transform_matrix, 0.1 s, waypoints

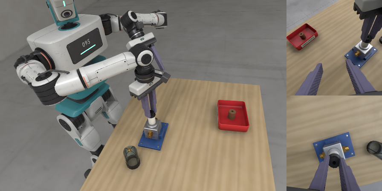R 529 -97 147, 0 0 -100, -21 -98 0, 25. L 464 78 219, 60 -24 -77, -37 -93 0, 58. Base. Camera 875 -568 713, -48 61 -63, 84 53 -13
right matrix: 0.978 -0.210 0.000 0.529 -0.210 -0.978 0.001 -0.097 0.000 -0.001 -1.000 0.147; gripper: 0.025
left matrix: 0.713 -0.371 0.596 0.464 -0.283 -0.929 -0.240 0.078 0.642 0.002 -0.767 0.219; gripper: 0.058
base: 0.000 0.000 0.000

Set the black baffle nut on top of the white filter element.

right matrix: 0.419 -0.908 0.002 0.529 -0.908 -0.419 0.001 -0.096 0.000 -0.002 -1.000 0.146; gripper: 0.014
left matrix: 0.713 -0.371 0.596 0.464 -0.283 -0.929 -0.239 0.078 0.642 0.002 -0.767 0.219
